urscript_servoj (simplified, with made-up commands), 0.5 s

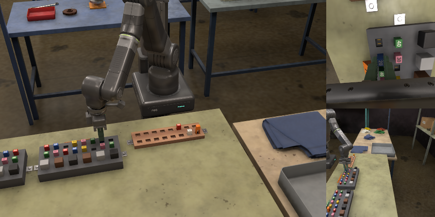R joints 35 39 90 0 50 -124, 416 -331 64, 0 0 -100, 100 -1 0, 12. Torso joints 510. Base. Camera 1478 -339 971, -78 18 -60, 23 97 0
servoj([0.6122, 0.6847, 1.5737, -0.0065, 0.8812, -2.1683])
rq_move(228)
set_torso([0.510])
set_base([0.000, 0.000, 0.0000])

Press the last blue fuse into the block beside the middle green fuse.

servoj([0.6124, 0.7251, 1.5852, -0.0053, 0.8310, -2.1690])
rq_move(255)
set_torso([0.509])
set_base([0.000, 0.000, 0.0001])
